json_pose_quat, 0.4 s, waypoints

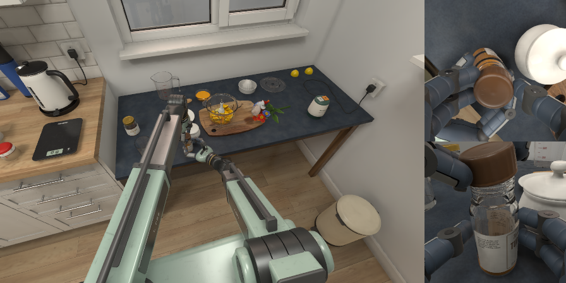R 650 -68 48, 83 52 -17, 53 -85 0, 40, tips 0 -29 145, 12 28 147, -12 28 146. L 654 -62 116, 18 -6 -98, 80 -57 18, 30, tips 0 24 145, 12 -22 146, -12 -24 146. Camera 33 -21 830, 60 -17 -78, -27 -96 0
{"right": {"position": [0.650, -0.068, 0.048], "rotation": [0.179, -0.735, -0.211, -0.619], "gripper": 0.040, "thumb": [0.000, -0.029, 0.145], "index": [0.012, 0.028, 0.147], "middle": [-0.012, 0.028, 0.146]}, "left": {"position": [0.654, -0.062, 0.116], "rotation": [0.070, 0.884, 0.457, 0.064], "gripper": 0.030, "thumb": [0.000, 0.024, 0.145], "index": [0.012, -0.022, 0.146], "middle": [-0.012, -0.024, 0.146]}}

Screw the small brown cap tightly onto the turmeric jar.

{"right": {"gripper": 0.022, "thumb": [0.000, -0.010, 0.139], "index": [0.012, 0.014, 0.143], "middle": [-0.012, 0.014, 0.143]}, "left": {"position": [0.658, -0.064, 0.111], "rotation": [-0.007, 0.888, 0.460, -0.007], "gripper": 0.015, "thumb": [0.000, 0.003, 0.138], "index": [0.012, -0.007, 0.141], "middle": [-0.012, -0.008, 0.141]}}
